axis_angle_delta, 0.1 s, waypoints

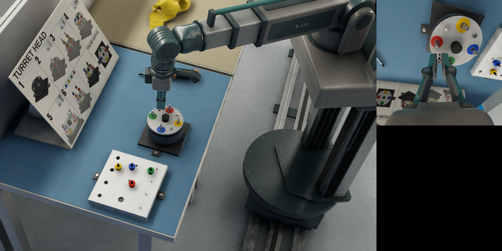R 603 179 909, 0 0 -100, 16 99 0, 8. Camera 724 1187 2065, -13 -62 -78, -99 12 7

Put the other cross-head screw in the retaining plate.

position: 0.0 0.1 -0.7; gripper: 0.7
